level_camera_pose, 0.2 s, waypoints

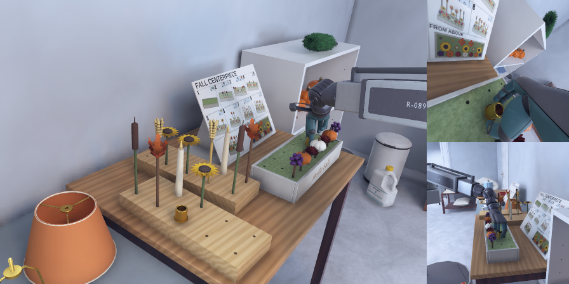R 385 489 1128, 11 99 -1, 20 -1 98, 40, tips 15 20 122, 23 75 123, 7 75 123, -8 31 78, -18 32 70. Base. Camera 579, 4 42 90, 100 -9 0
R596622532511599499520499598040t500500500i500500500m500500500r500500500l500500500 B500500500

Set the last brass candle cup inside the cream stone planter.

R596612532511599499520499598040t500499500i501501501m500501500
